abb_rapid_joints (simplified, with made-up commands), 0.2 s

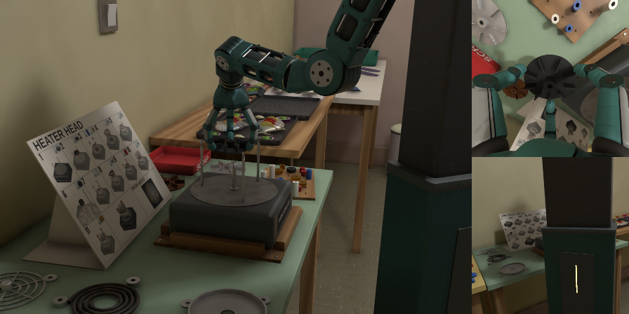R joints -29 17 83 -31 -73 -130, 497 170 140, 1 0 -100, -95 33 -1, 87, tips 0 -53 153, 45 26 153, -45 26 153. Torso joints 839. Base. Camera -746 639 517, 89 -35 -30, -36 -93 1
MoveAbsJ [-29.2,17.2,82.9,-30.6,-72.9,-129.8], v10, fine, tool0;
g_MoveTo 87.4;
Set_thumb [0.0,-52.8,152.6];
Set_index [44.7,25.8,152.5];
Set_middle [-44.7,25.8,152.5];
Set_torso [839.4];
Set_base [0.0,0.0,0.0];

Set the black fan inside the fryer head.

MoveAbsJ [-33.2,12.7,96.2,-29.1,-80.8,-134.3], v300, fine, tool0;
g_MoveTo 72.7;
Set_thumb [0.0,-41.7,151.5];
Set_index [29.2,16.7,150.3];
Set_middle [-29.2,16.7,150.3];
Set_base [0.1,0.0,0.0];
